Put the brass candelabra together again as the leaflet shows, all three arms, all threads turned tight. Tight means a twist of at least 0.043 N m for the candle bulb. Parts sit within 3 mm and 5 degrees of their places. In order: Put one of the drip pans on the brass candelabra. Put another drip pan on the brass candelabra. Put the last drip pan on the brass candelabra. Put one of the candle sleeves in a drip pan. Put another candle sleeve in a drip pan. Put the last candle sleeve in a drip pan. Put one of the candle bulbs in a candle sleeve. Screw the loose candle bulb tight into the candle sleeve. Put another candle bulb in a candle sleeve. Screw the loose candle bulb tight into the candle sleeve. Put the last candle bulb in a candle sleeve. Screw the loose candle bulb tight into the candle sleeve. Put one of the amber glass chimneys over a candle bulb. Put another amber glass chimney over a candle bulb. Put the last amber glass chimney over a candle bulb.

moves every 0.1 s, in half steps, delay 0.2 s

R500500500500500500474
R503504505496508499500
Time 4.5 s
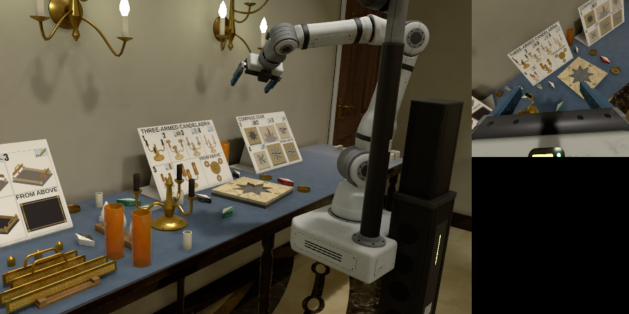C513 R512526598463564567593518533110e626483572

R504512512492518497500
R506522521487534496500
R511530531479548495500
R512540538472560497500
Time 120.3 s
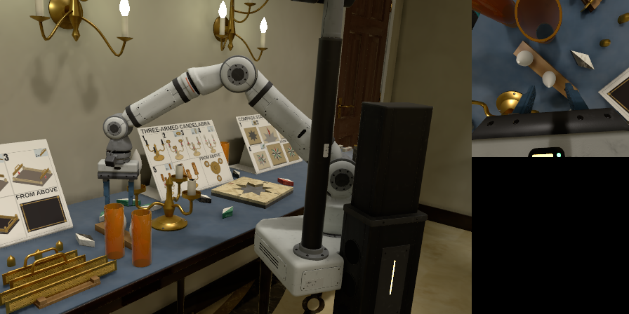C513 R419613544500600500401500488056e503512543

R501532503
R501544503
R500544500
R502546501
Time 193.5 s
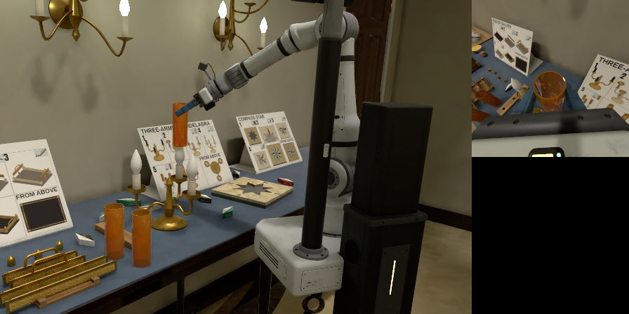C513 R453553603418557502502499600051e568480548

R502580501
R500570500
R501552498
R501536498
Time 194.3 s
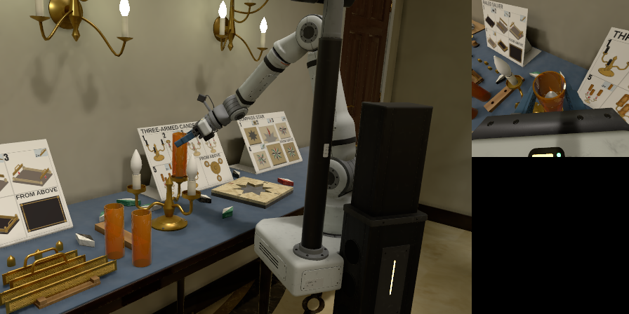C513 R453576603418557502502499600051e557483557

hold
hold
R501502498
R501506498
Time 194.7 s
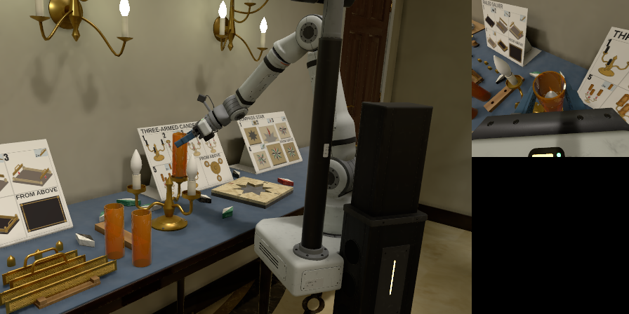C513 R453577603418557502502499600051e557483557

R498510499
R500510500
R500508500
R500508500
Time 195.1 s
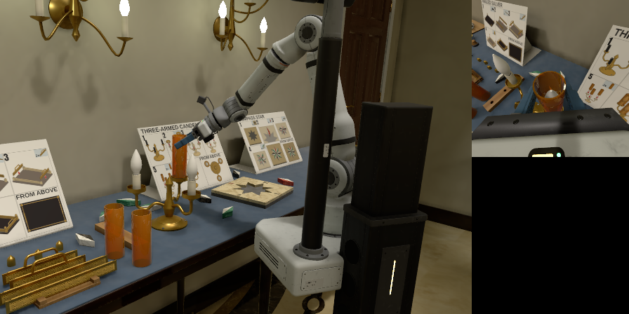C513 R453578603418557502502499600051e556483558

R500508500
R500508500
hold
R502502501
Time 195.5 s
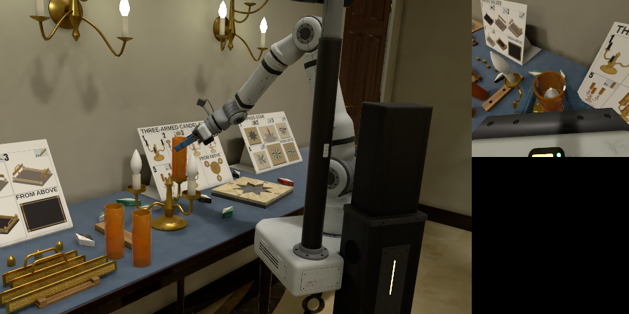C513 R453580603418557502502499600051e555484559

hold
hold
R500500500500500500500
hold
hold
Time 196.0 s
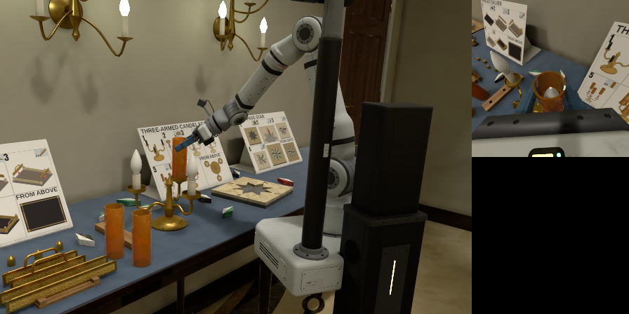C513 R453580603417556502502500600051e555484559

hold
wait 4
R500498500500500500518
R500500500
hold
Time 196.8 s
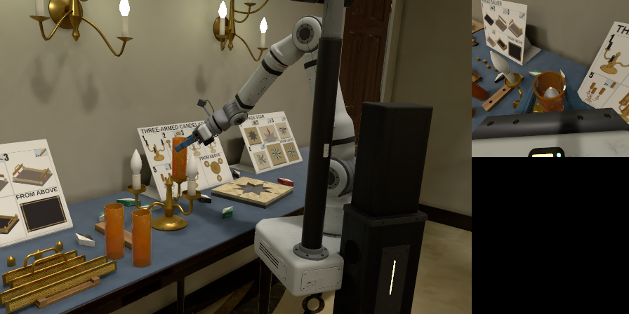C513 R453580603417556502502500600051e555484559

hold
hold
R509490499
R522478499501500498509
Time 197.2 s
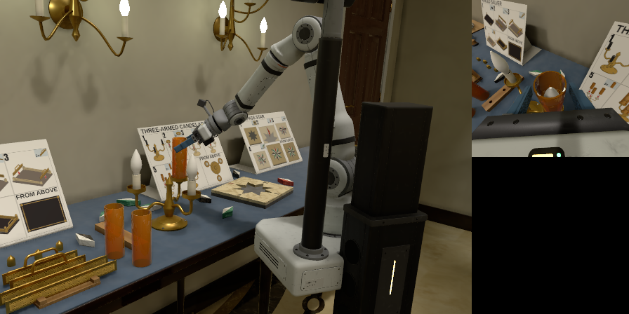C513 R453580603417556502502500600069e555484559

R531462496
R534450493
R525446487500496500500
R511448479500494500500
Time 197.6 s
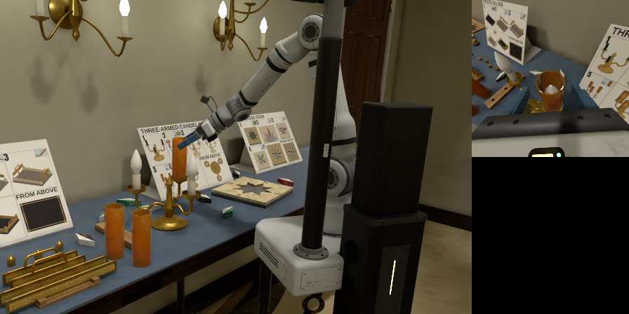C513 R457576602418557502502499600078e560482556

R496460463500492500500
R484470446500490500500
R476484427500484500500
R468498409500478500500
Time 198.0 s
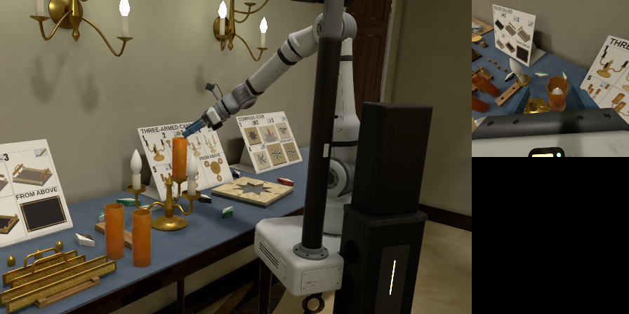C513 R460566598418557499499499600078e568480549

R466510395500476500500
R468516388498476499500
R475522386498474499500
R480524385500474500500
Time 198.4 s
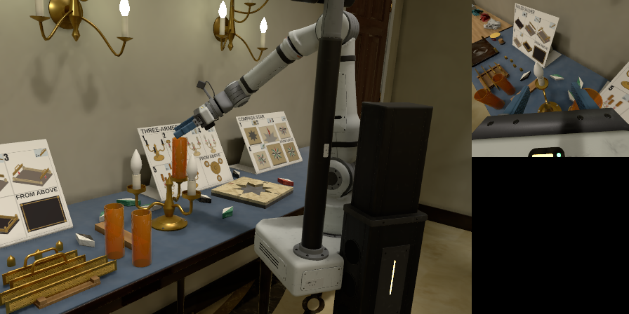C513 R453565579419557488485499599078e568480546

R484526385500474500500
R491526383500474500500
R497526383498474499500
R503528385498474499500
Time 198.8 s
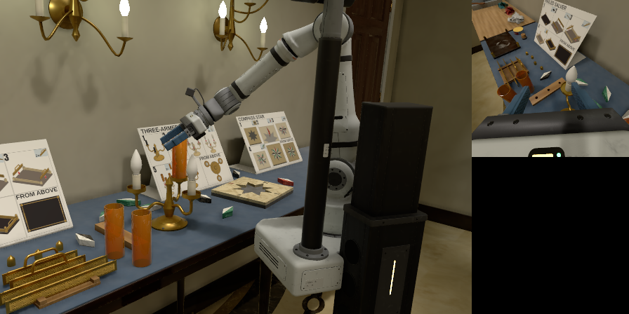C513 R449569555422557474468499595078e565480545

R509536393498476499500
R515548406500478500500
R518562422500482500500
R517574436498486499500
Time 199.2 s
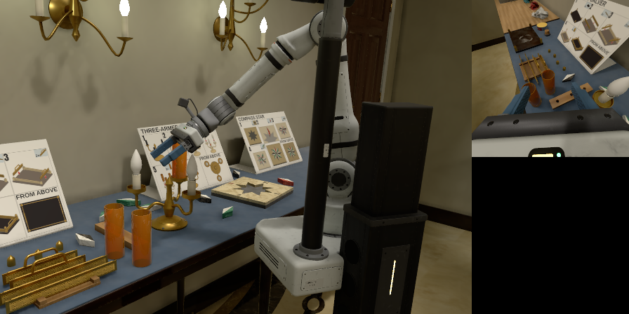C513 R449576531429558460451500587078e561481544

R513580456498490499500
R509582473500492500500
R504570487
R503552492
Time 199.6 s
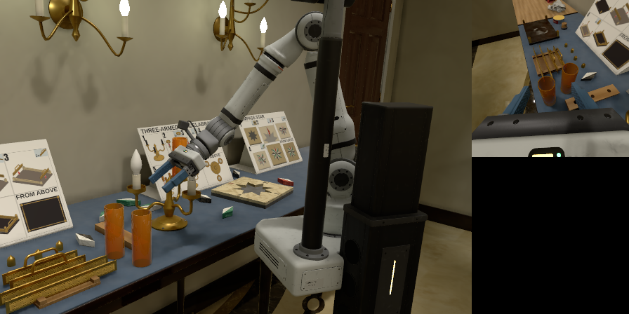C513 R453590518433558453442500582078e550483542

R501528496
R503510499
R502502501
hold
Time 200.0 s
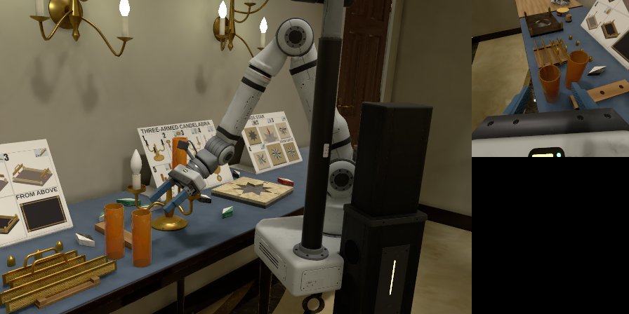C513 R453602515434558452441500581078e539487542

hold
R493506496
R483514488
R475522481
R470528477
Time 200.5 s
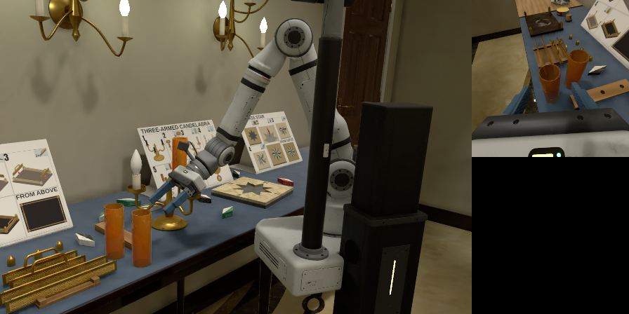C513 R453602515434558452441500581078e538488542

R470528477
R468528476500500500486
R474526478
R479522482
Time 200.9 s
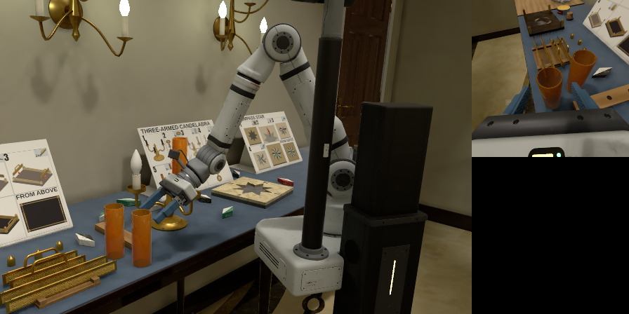C513 R447608511434558452441500581078e529492540

R487512489
hold
R500500500
R500500500500500500482
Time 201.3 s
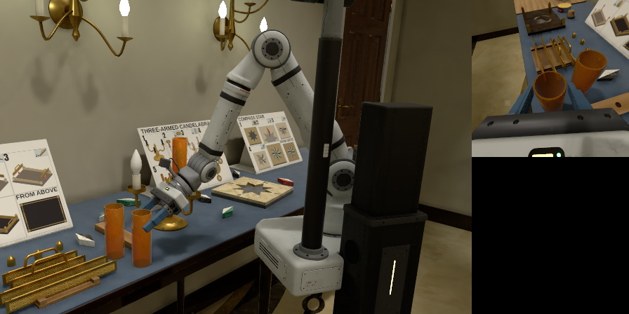C513 R442613507434558452441500581064e523495538

R500500500
hold
hold
hold
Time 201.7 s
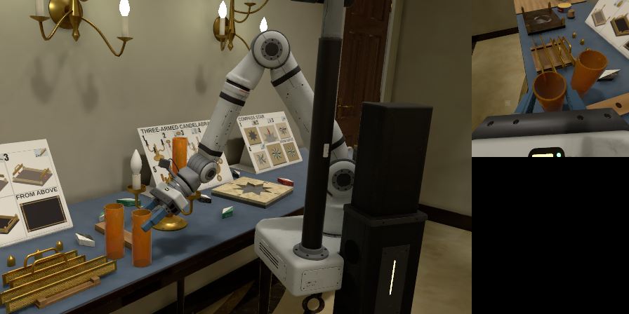C513 R442613507434558452441500581051e523495538

R500500500500500500495
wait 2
R500480500
R499458502
R500430506
R497414514499502502500
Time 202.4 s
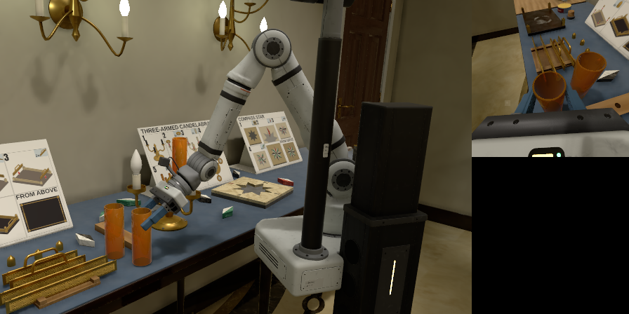C513 R442610507434558452441500581051e524495538

R494400517499504502500
R493394521500504500500
R490392528500506500500
R485396537499508502500
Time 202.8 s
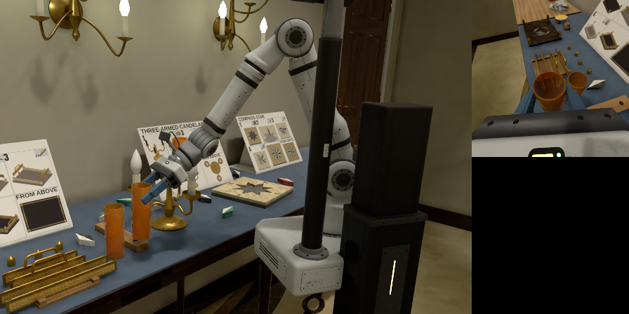C513 R441592510433558453442500582051e538487540

R480404552499510502500
R476412564500514500500
R474422578500516500500
R474430584500516500500
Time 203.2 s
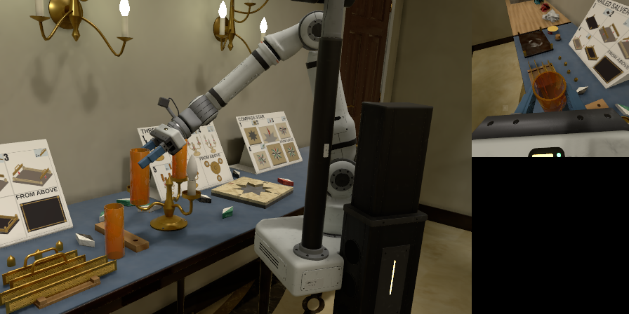C513 R438571519430557457447500585051e553482542

R472434588500518500500
R474434588499518502500
R474434588499518502500
R475436591500516500500
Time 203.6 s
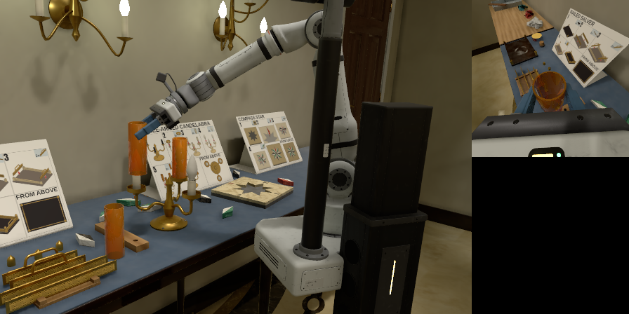C513 R432556537426558466458500591051e558481544

R475444591500516500500
R476454589500516500500
R478472577500514500500
R483490562502512501500
